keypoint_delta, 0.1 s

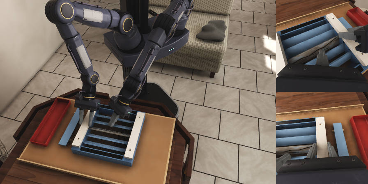R -270 923 636, -15 79 -60, -97 0 24, 36. L -144 930 634, -47 76 -44, -69 0 73, 0. Base. Camera 1749, -1 74 67, 100 2 0

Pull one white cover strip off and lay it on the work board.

R500501500465500508535500491 L500506501497502505503502498 B500500500
